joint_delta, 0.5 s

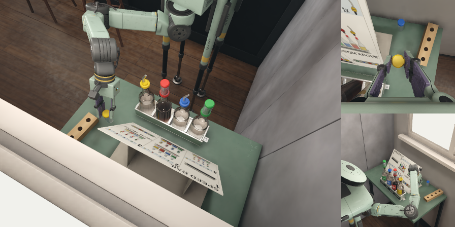R joints 55 98 -65 107 -90 92 38, 768 14 174, 41 11 -91, 27 -96 0, 30. Torso joints 573. Base. Camera 932 362 847, -40 -20 -90, -54 84 5

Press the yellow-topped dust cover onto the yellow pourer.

R478615625440623602529470 T501 B500500500
